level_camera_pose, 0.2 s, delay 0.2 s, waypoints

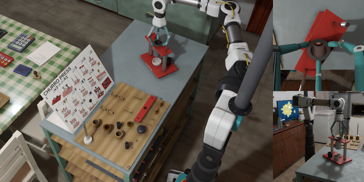R 128 1264 1377, 0 100 0, 87 0 49, 58, tips 0 -35 199, 31 18 199, -30 18 199. Base. Camera 1461, 0 78 62, 100 0 0
R532816594500600500587500549058t500500500i500500500m500500500 B500500500

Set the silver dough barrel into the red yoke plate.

R532816594500600500587500549060t500499500i501500500m499501500
